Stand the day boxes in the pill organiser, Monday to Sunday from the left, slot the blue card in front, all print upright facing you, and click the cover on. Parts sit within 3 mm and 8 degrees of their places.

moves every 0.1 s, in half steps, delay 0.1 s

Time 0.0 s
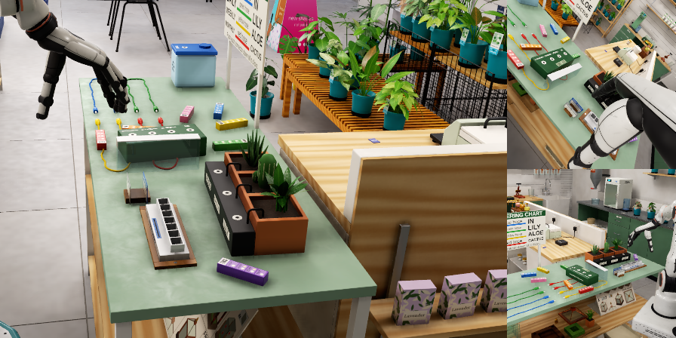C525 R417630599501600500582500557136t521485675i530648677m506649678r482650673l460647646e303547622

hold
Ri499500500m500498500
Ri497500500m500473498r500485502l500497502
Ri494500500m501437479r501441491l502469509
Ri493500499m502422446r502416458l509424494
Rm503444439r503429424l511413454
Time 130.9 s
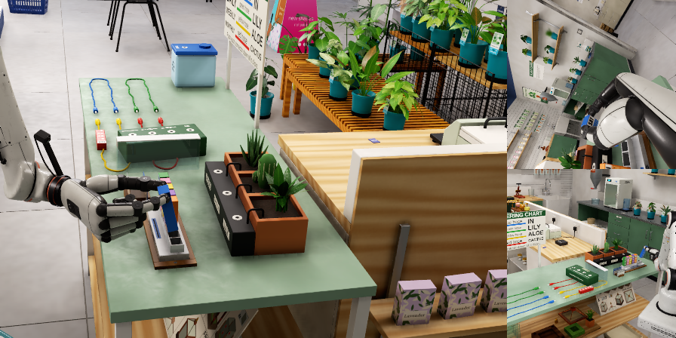C525 R467654548596487524527521406008t521546676i522586678m509564589r486561580l469559572e355569587

R504516535
R501518528
R499518522
R498516514
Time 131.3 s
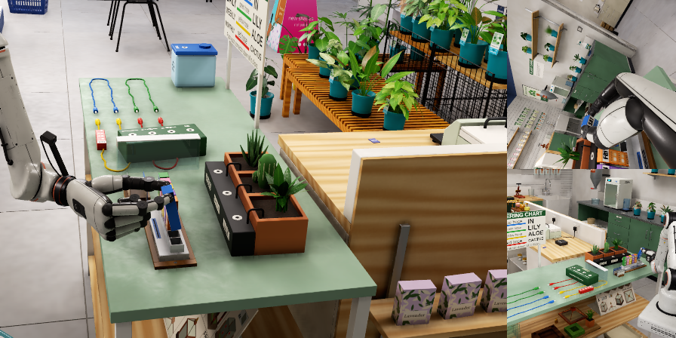C525 R468658554596487525527521406008t521546676i522586678m509564589r486561580l469559572e358571589

R499514508
R500510504500498498500
R498508500
R495502495
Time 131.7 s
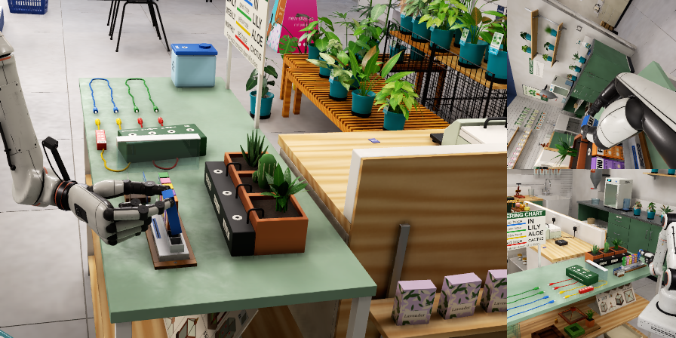C525 R468661556596486525528521406008t521546676i522586678m509564589r486561580l469559572e361573589

R491498493498500500500
R489498489496500502500
R491498487491500505500
R500494498483500510500
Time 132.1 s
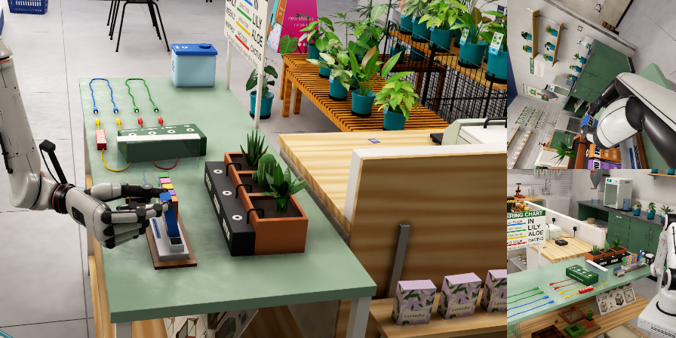C525 R467662555596487526528520406008t522546676i522586678m509564589r486561580l469559572e360574587

R509492513476500515500
R512490522474502517500
R511492523474502517500
R512496522478500514500
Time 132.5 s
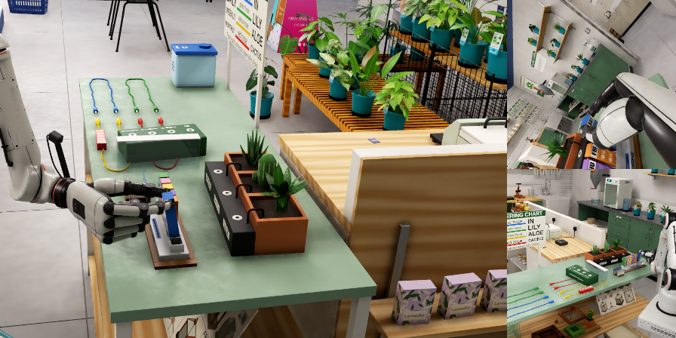C525 R469662556596501526526507404008t523546676i522586678m509564589r486561580l469559572e358570589

R510500521483500510500
R504502515
R501502510500500500500
R499502506504500498500
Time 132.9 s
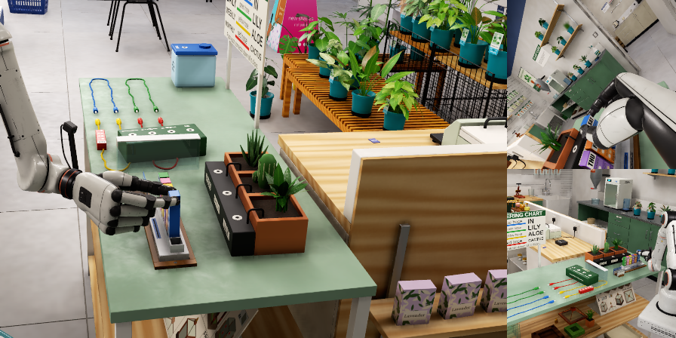C525 R471662560596511525525497403008t523546676i522586678m509564589r486561580l469559572e357569593

hold
hold
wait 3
R496498500
hold
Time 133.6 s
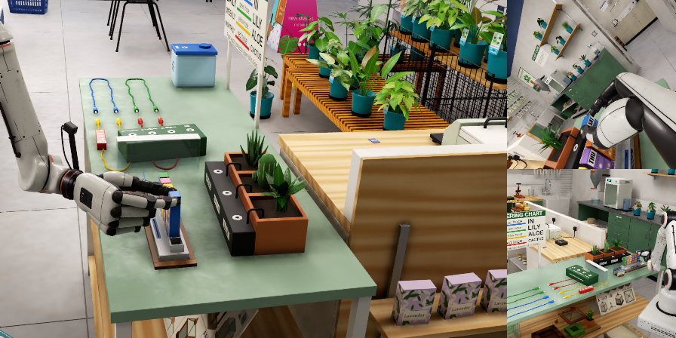C525 R471663561596510525526499403008t522546676i522586678m509564589r486561580l469559572e357569593

hold
hold
R500500502502500498500t501513497i502487496
R500504502504500496500t501500500i500499500
Rt500499500i500501500
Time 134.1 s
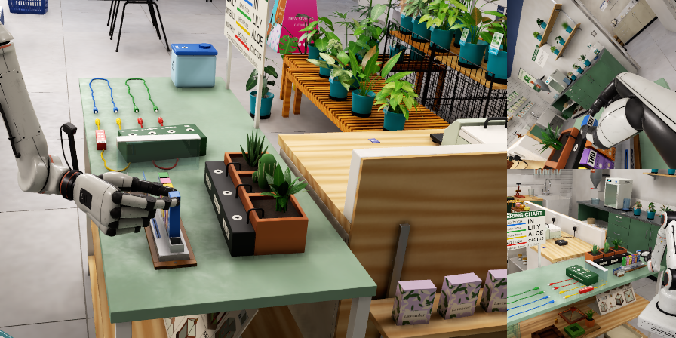C525 R471663561596509525526500403009t522545676i522587678m509564589r486561580l469559572e358569593

R498500502t500499500i500502500
Rt500499500i499502500
Rt500498500i499502500
Rt500491500i499509500m500499506r500497504l501497503
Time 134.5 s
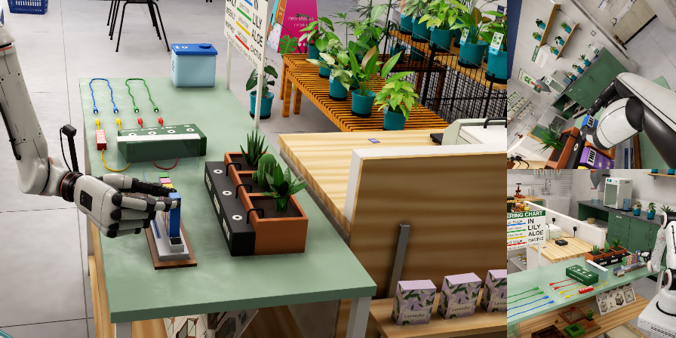C525 R471664561596508525526500403013t522543677i522590678m509564589r486561580l469559572e358570592

Rt500492500r500498504l501497505
Rt500495500i500506500m500498511r500497509l501497508
Rm500500506r500500506
R494496501498500500500t500502500i501498500m500500510r500498509l501499507
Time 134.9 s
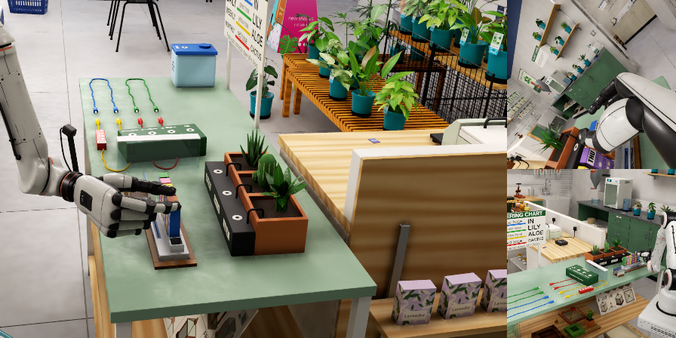C525 R471664561596508525526500403023t522535677i521598678m509562598r486558587l470556579e358570592

R479484506494496501500t500506499i501494499m500500505r500499505
R462472514490492503500t500503500i500496500m500500505r500499504
R458474529483484506500t500503499i500496499m500500501
R464484546477476507500t500507499i500492498m500500497r500501497l500501497
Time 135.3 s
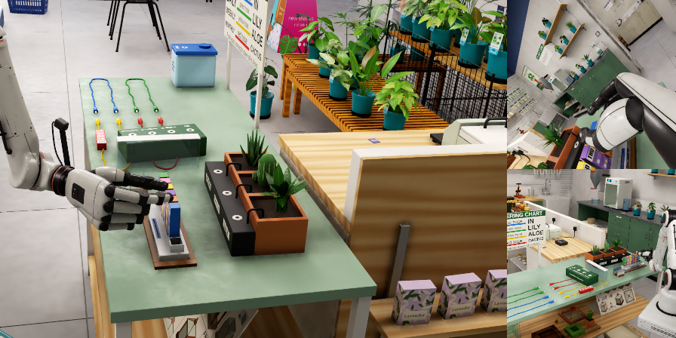C525 R466660563595512529529495405017t522539676i522594678m509562605r486557593l470555584e355567593

R470488553475472505500t499499501i499500500m500500501r500500501l500501500
R471490555475470503500r500500501l500500501
R471492557475470503500t500496501
R473492557475470503500
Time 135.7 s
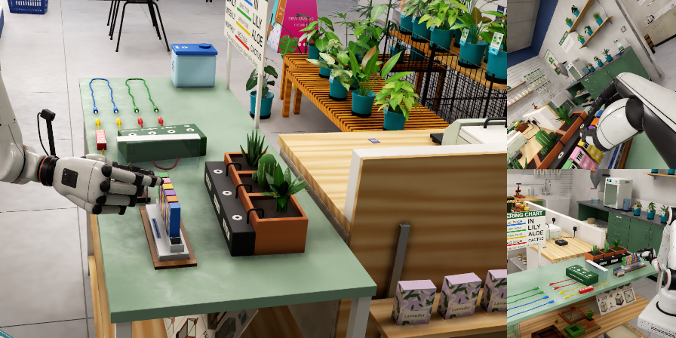C525 R459658575587523544548480415017t521539677i521594678m509561605r486557594l470556584e348562593

R475494555474470501500
R475494555474468499500
R475496555476468499500
R478494554476470499500
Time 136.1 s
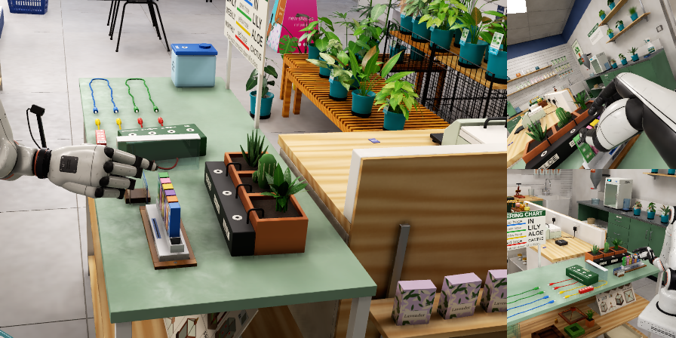C525 R453658588576533556565465432018t521539677i521594678m509562605r486557594l470555585e343560592

R478494552476470497500
R478494552476470495500
R480494552477470493500
R480494552477468493500
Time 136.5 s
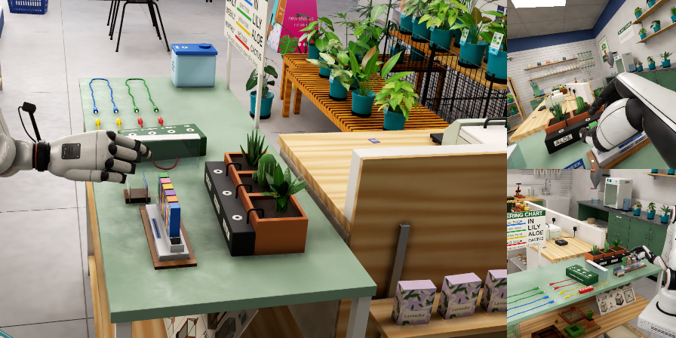C525 R447657600564543564576453455018t521539677i521594678m509562605r486557594l470555585e340558593

R480496550477468493500
R480496548477470493500
R482496548477470491500
R482494548477468491500
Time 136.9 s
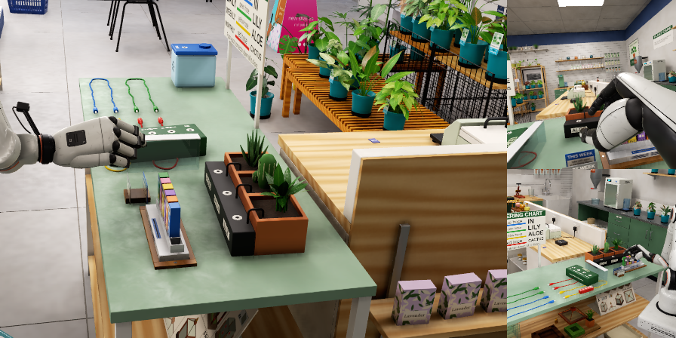C525 R442657611552552568580443482018t521539677i521594678m509562605r486557594l470555585e339557594

R482494546479470491500
R483494544479470489500
R483496544479470487500
R483496542479470489500
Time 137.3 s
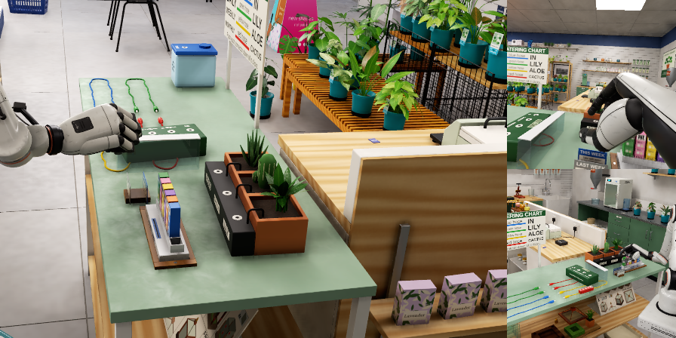C525 R438657621541560569576436510018t521539677i521594678m509562606r486557594l470555585e338556595

R483496542479470489500
R485494543479470487500
R485494541482470486500
R483496538481470488500
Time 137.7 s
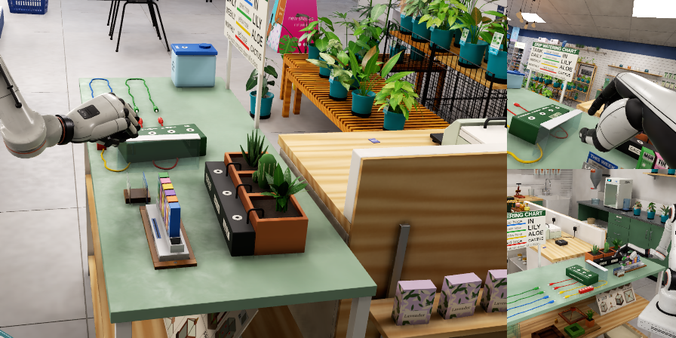C525 R434657630531568566565434537018t521539677i521594678m509562606r486557594l470555585e338556597

R483496538481470488500
R485494539482470486500
R485496539484470486500
R483496538484470486500
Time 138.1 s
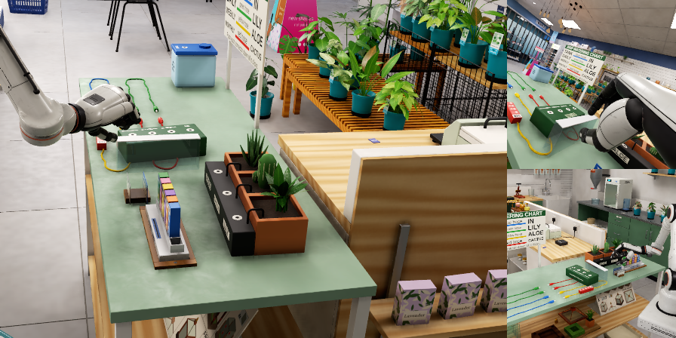C525 R431656638524575562547435560018t521539677i521594678m509562606r486557594l470555585e338555600

R486496537484470486500
R486496537484470486500
R484496536484470486500
R484496534484470486500
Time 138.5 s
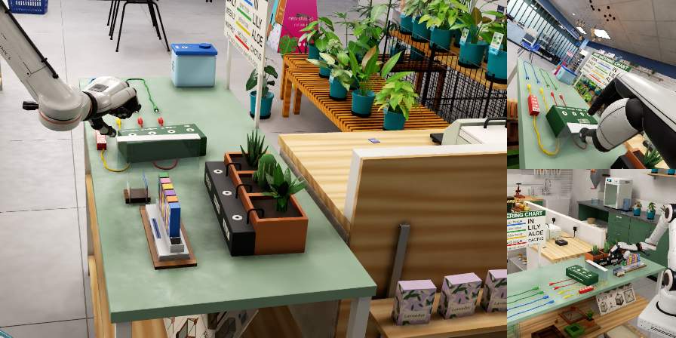C525 R427656646519580557525440577018t521539677i521594678m509562606r486557594l470555585e339555603

R484496536484470486500
R486496537486470484500
R484496534486468484500
R484496534486468486500
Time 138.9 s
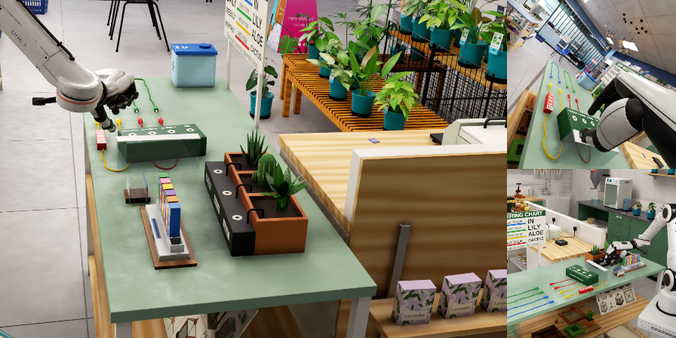C525 R424656654516585550499449586018t521539677i521594678m509562606r486557594l470555585e339555607

R486496535486470486500
R484498534486470486500
R484498534488468484500
R484498534488468484500
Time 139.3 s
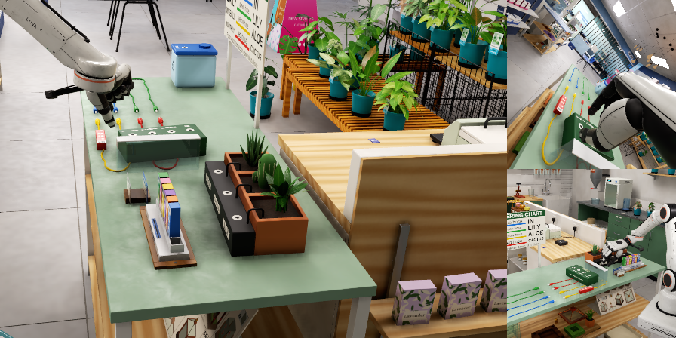C525 R421656661515589543473461588018t521539677i521594678m509562606r486557594l470555585e339554611

R484500532488468486500
R484500532488468486500
R484502532488468486500
R484502534488468486500
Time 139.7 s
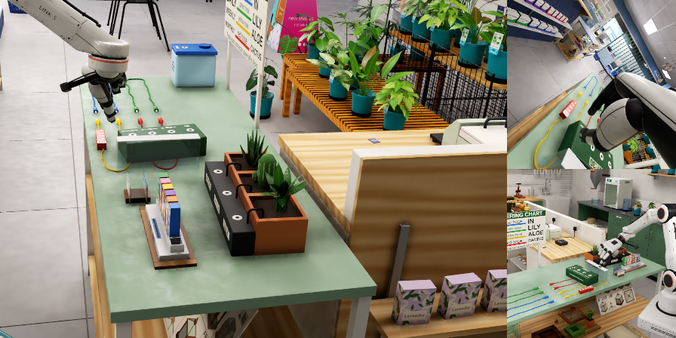C525 R417657669515592537445476580018t521539677i521594678m509562606r486557594l470555585e340555616

R484502534489468487500
R484502532489468487500
R484504532488468486500
R484506532488468486500
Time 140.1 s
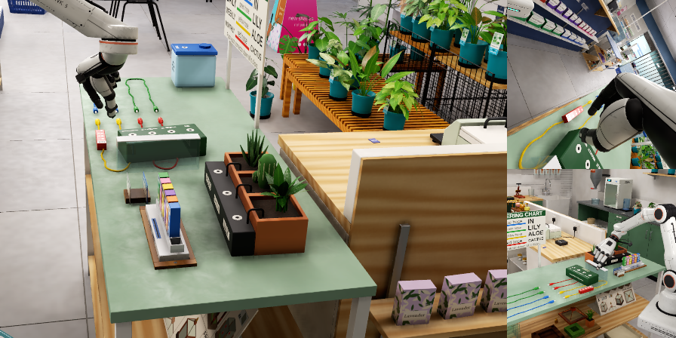C525 R414658676516593533427488568018t521539677i521594678m509562606r486557594l470555585e340555619

R484508532489466489500
R484510532489466489500
R484510530489468489500
R484512530489468489500
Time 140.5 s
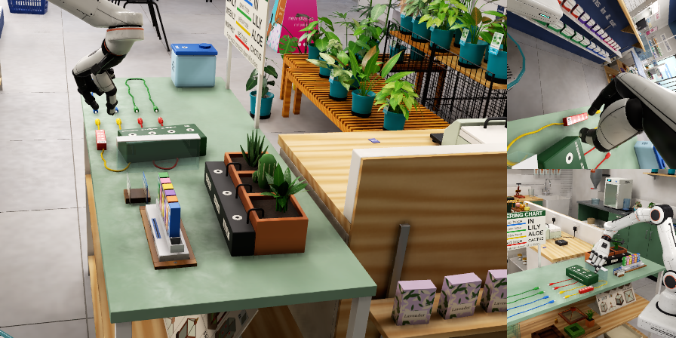C525 R411660683517594529412501547018t521539677i521594678m509562606r486557594l470555585e341556625

R484514530489466489500
R487518529487466490500
R487522527487466490500
R487524525487466490500
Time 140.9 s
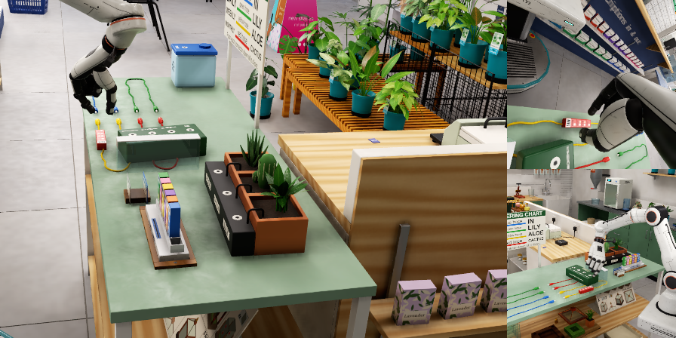C525 R408664690517595524403512522018t521539677i521594678m509562606r486557594l470555585e343558631

R487528523487468492500
R490530519487468492500
R492536515487466494500
R495536511487468494500
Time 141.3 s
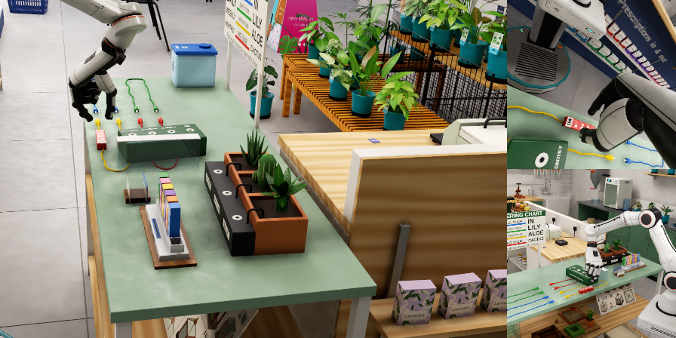C525 R406671694517597519402519495018t521539677i521594678m509562606r486557594l470555585e345562639

R497540506486476496500
R498536502490482499500
R498522500
R498504498498498498500
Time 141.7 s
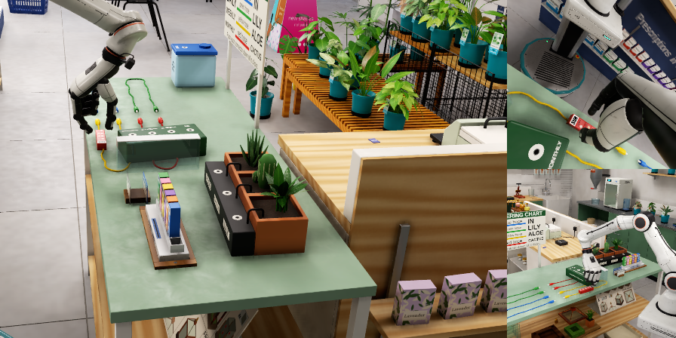C525 R406680696516598513405519476018t521539677i521594678m509562606r486557594l470555585e349567646

hold
hold
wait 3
R500500498
hold
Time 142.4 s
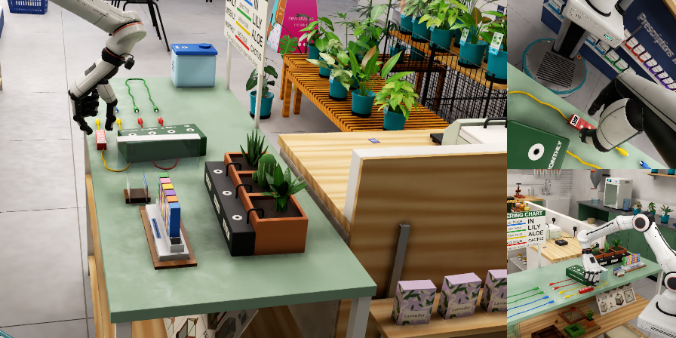C525 R406680695517598513405519476018t521539677i521594678m509562606r486557594l470555585e348567646

hold
hold
R503506488
R507516479
R507524475
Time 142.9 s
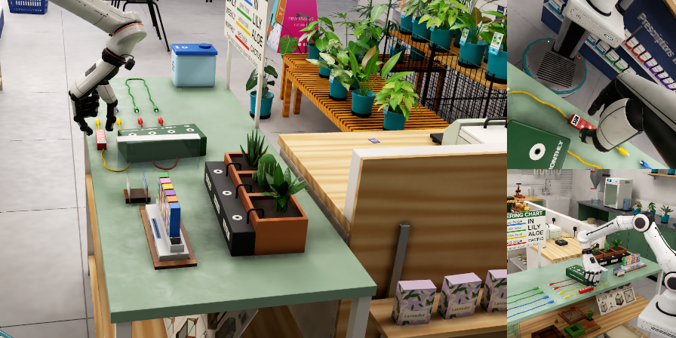C525 R406681695517598513405520476018t521539677i521594678m509562606r486557594l470555585e349567646

R505526478
R502526484
R501522492
R500512498500500500500
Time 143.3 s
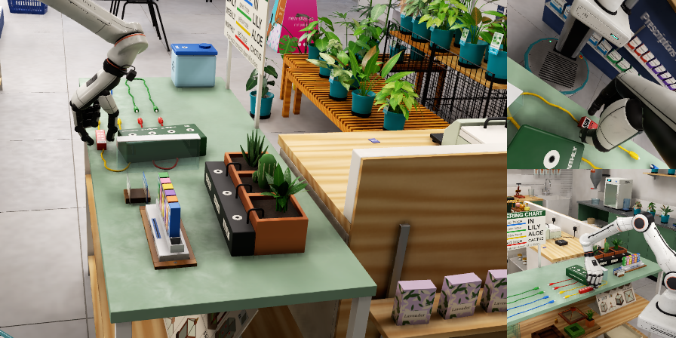C525 R408687690516598513405519476018t521539677i521594678m509562606r486557594l470555585e351568645

hold
hold
Rt500504500i500496500
Rt500506500i501494500
Rt500506500
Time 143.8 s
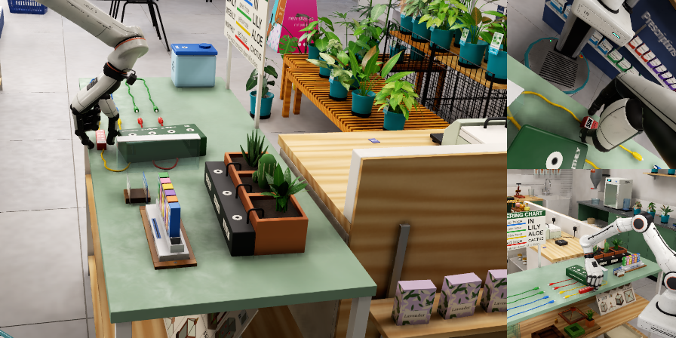C525 R408689690516598513405519476017t522540677i521594678m509562606r486557594l470555585e352569646

Rt500505500i501494500
Rt500504499i500495499
Rt501513496i502486496m500500496r500500497l501501497
Rt502523492i503477491m500499495r500500496l501501496
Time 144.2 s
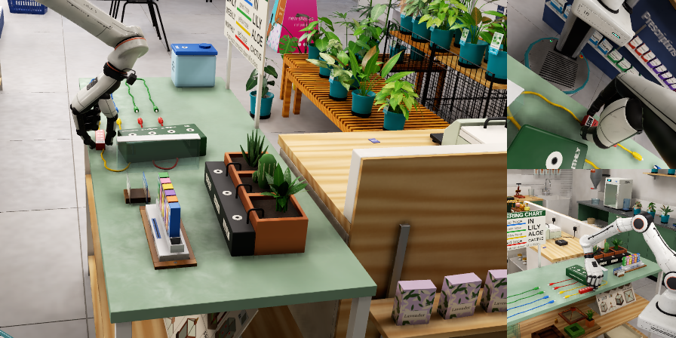C525 R408688690516598513405519476010t522544677i522589679m509562606r486557594l470555585e352569646

Rt502526491i504475490r500500496
Rt502526492i504474491m500500495r500500496l501501496
R498494498502502500500m500500495r500500496
R498474496504508498500r500500496l501501497
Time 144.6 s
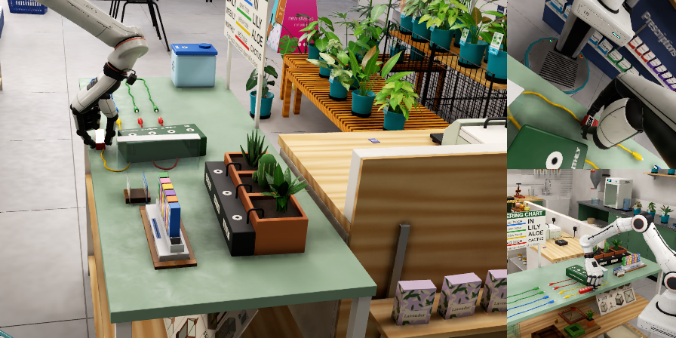C525 R408689690516598513405519476007t521546676i522588678m509561600r486557589l470557580e352569646

R499452494508516497500m500500496r500501496l500501497
R499442490510524499500m500500496r500501496l500500497
R502446484512532501500m500500496r499501496l500501497
R505456478512536503500m500500496r499501496l500501497
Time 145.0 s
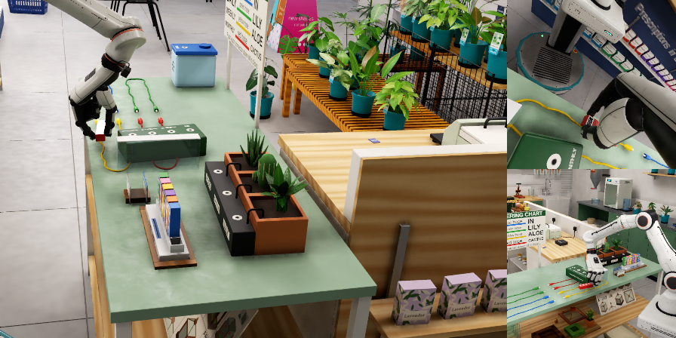C525 R408680689520597516403521489007t521546676i522588678m510562595r486558584l470558576e347564641

R507460473511536505500
R507464471511534507500m500501497r500502498l500501498
R508466467509536507500
R508470465509536507500m499502498r500502499
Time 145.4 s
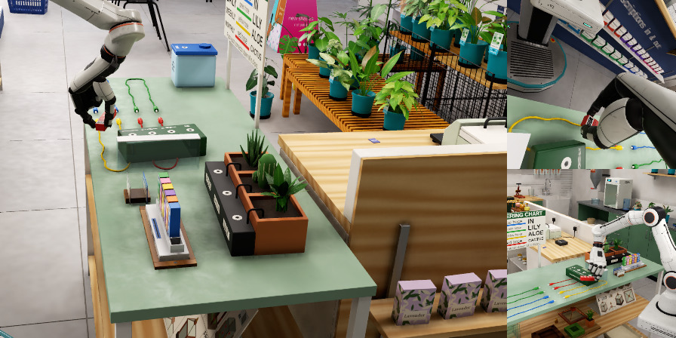C525 R409671684521596519403518517007t521546676i522588678m510562590r486559580l469559573e344559633

R508472465509536507500
R508476463509534509500
R511478461509534509500
R511480461509534509500
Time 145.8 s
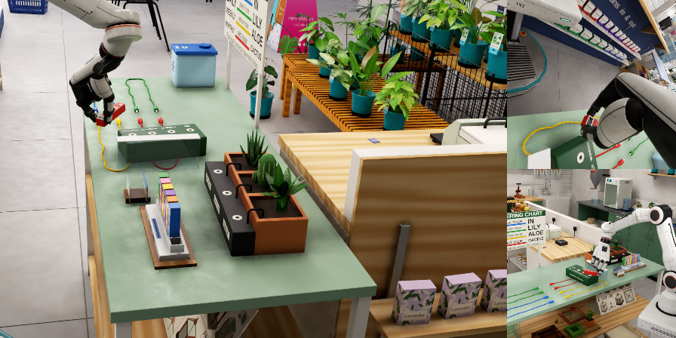C525 R412665677520596519411510544008t521546676i522588678m509564589r486560580l469559572e341556626

R511480461511536509500
R509482461511534509500
R509486461509534511500
R511486461509534511500
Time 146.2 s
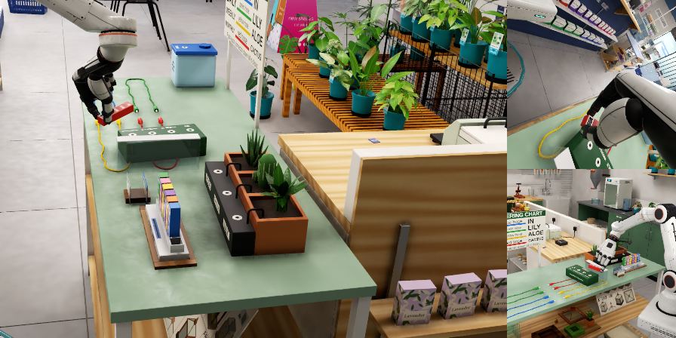C525 R414661668519596522425499567008t521546676i522588678m509564589r486560580l469559572e338554620

R511486461509534511500
R511488459511534511500
R511490459511534511500
R511488459511534509500
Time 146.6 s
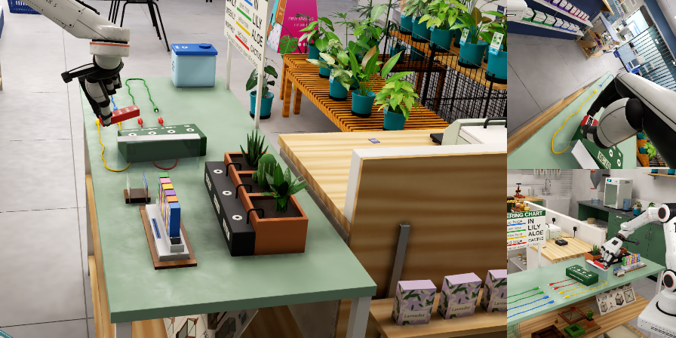C525 R417658660516596524446488583008t521546676i522588678m509564589r486560580l469559572e337553615

R511488459511532511500
R511490459511532511500
R511494459511532511500
R509492459513534512500
